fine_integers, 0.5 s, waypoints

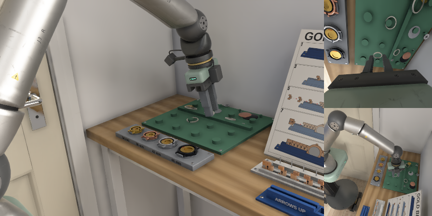R 617 18 65, 13 -12 -98, 95 31 9, 26. Camera -36 -548 404, 61 71 -35, 73 -67 -9
61748,1845,6519,17482,23953,-255,2569

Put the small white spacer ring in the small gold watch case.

51234,13905,5832,11916,25145,-1583,2306
